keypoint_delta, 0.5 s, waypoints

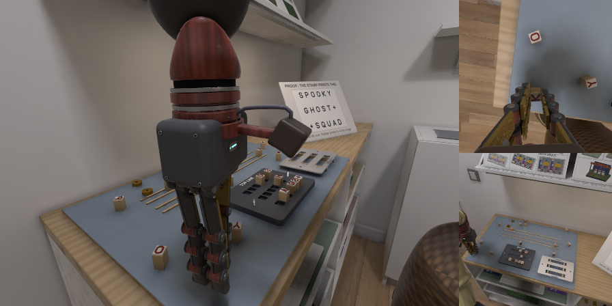R -22 205 204, 0 100 1, 42 -1 91, 17. Camera 261, -1 31 95, 100 3 0

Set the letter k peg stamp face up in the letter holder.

R519470590520500502484500497
